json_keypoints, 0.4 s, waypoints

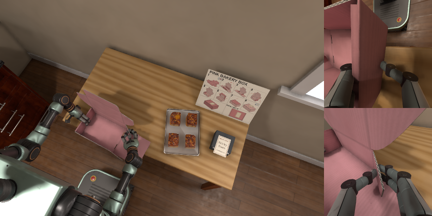R 492 -133 860, 67 52 -53, 61 -79 0, 0, tips 0 -8 144, 12 5 146, -12 6 146. L 451 156 830, -14 -45 -88, 4 89 -46, 7, tips 0 13 144, 12 -11 145, -12 -11 144. Base. Camera 213 -458 2208, 35 14 -93, 38 -93 1
{"right": {"points": [410.8, -195.4, 923.6, 485.6, -125.5, 860.3, 497.8, -141.4, 860.2], "thumb": [0.0, -8.5, 144.0], "index": [11.5, 4.8, 145.9], "middle": [-11.5, 6.4, 145.9]}, "left": {"points": [468.1, 209.4, 935.7, 452.0, 167.7, 823.5, 450.9, 144.0, 835.7], "thumb": [0.0, 12.9, 143.7], "index": [11.5, -10.7, 144.7], "middle": [-11.5, -11.0, 144.5]}, "base": [0.0, 0.0, 0.000]}

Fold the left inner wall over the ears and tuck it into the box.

{"right": {"points": [410.5, -195.8, 920.9, 485.1, -126.0, 857.1, 497.2, -141.9, 857.1], "thumb": [0.0, 9.8, 134.2], "index": [11.5, -11.9, 137.0], "middle": [-11.5, -10.1, 137.9]}, "left": {"points": [467.5, 197.1, 941.9, 452.9, 164.5, 826.9, 452.0, 145.9, 834.0], "thumb": [0.0, -12.2, 129.6], "index": [11.5, 5.2, 137.8], "middle": [-11.5, 1.9, 137.5]}, "base": [0.3, -0.8, 0.000]}
